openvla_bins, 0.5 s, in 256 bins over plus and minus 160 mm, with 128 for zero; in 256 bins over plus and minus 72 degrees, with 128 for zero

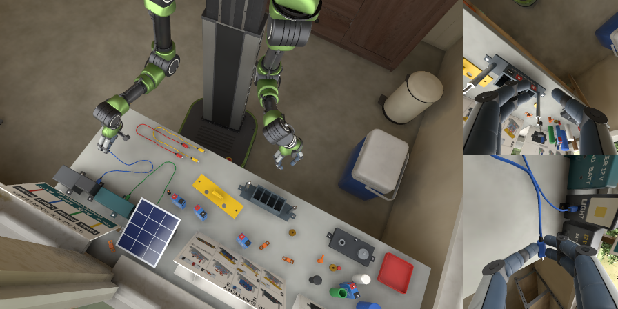R -537 -29 1389, -42 69 58, -28 51 -81, 7, tips 0 -11 143, 12 13 145, -12 13 145. L 226 36 1329, 0 58 82, 98 -14 10, 34, tips 0 26 146, 12 -25 147, -12 -25 147. Base. Camera 2175, 8 -35 -93

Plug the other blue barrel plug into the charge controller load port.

145 168 119 164 101 78 0 128 132 125 128 124 125 128 124 126 128 128 128 128 128 128 69 128 128 128 128 128 128 128 128 128 128 128 128
